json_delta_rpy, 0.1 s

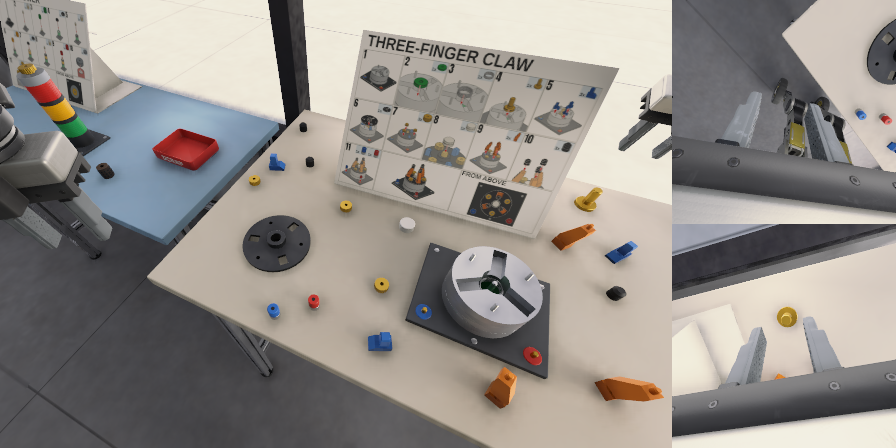R 550 -535 155, 27 -12 -96, -42 -91 0, 40. L 335 313 194, 0 0 -100, 21 -98 0, 47. Base. Head 0 52. Camera 115 0 488, 62 0 -78, 0 -100 0

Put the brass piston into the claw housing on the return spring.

{"right": {"position": {"x": -0.3, "y": 0.2, "z": -21.3}, "rotation": {"roll": 0.1, "pitch": 0.1, "yaw": -0.4}}}
